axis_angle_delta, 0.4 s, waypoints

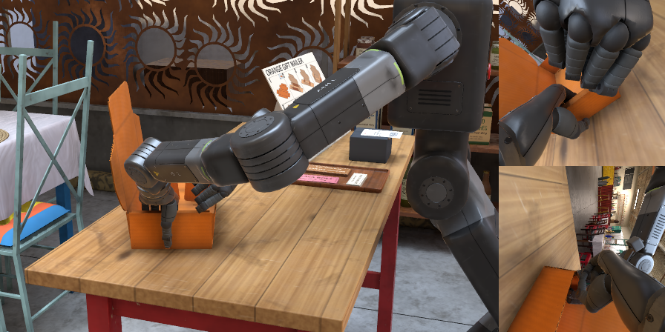R 433 188 84, 71 11 -70, -14 99 2, 0, tips 18 40 106, 19 50 107, 7 45 63, -10 43 56, -22 42 51. L 485 215 22, 0 0 -100, -29 96 0, 11, tips 15 -35 123, 20 -61 125, 4 -61 125, -13 -60 122, -27 -60 109. Base. Camera -70 1402 574, 29 -91 -29, -95 -31 0

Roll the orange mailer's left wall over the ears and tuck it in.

right position: 0.1 -0.4 -1.5; rotation: -0.85 0.43 -0.31 1.0; thumb: 0.3 1.7 -1.2; index: 0.4 -1.6 -1.1; middle: 0.0 0.0 0.0; ring: 0.0 0.0 0.0; little: 0.0 0.0 0.0
left position: 0.1 -0.2 0.0; rotation: -0.34 0.88 0.33 0.1; thumb: 0.0 0.0 0.0; index: 0.0 0.0 0.0; ring: 0.0 0.0 0.0; little: 0.0 0.0 0.0
base: 0.0 0.0 0.0
